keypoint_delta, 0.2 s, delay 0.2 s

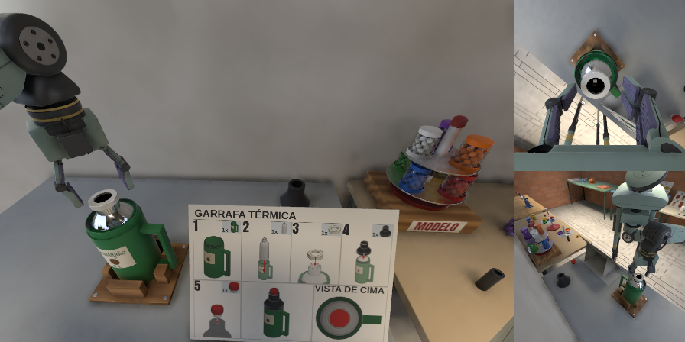R -306 275 320, -1 100 2, 72 -1 69, 75. Base. Camera 573, 0 59 81, 100 0 0

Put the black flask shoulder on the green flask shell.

R606498521460491582474477564 B500500500
